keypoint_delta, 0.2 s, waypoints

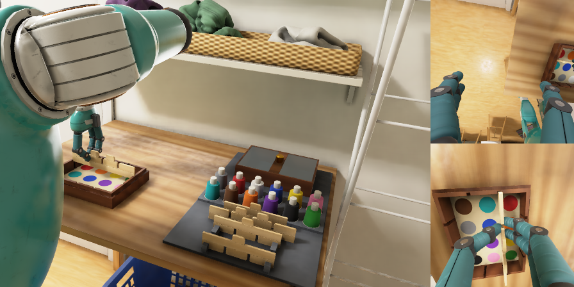R -319 433 898, 2 99 11, 36 -11 93, 0, tips 0 -8 144, 12 8 146, -12 8 146. L -580 289 956, 0 100 0, 96 0 -27, 126, tips 0 75 145, 12 -74 147, -12 -74 147. Base. Camera 498, 3 38 92, 100 -8 0

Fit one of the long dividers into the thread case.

R498509500503500499503500499t500521488i500482491m500482491 L500500501500500499500501499 B500500500
